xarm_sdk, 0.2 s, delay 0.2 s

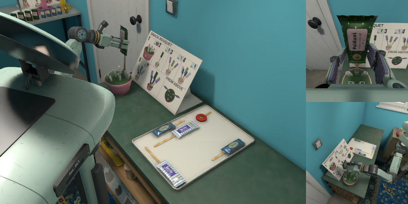R 906 131 280, 76 -50 -41, -55 -83 -1, 59. Base. Camera -305 -457 923, 75 26 -61, 33 -94 0
arm.set_servo_cartesian([906.0, 130.6, 279.6, -179.1, -65.6, -34.3])
arm.set_gripper_position(417)
base.move(0.0, 0.0, 0.0)

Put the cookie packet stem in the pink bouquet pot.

arm.set_servo_cartesian([907.2, 130.2, 273.7, -180.3, -64.6, -33.3])
arm.set_gripper_position(534)
base.move(0.1, 0.1, 0.0)
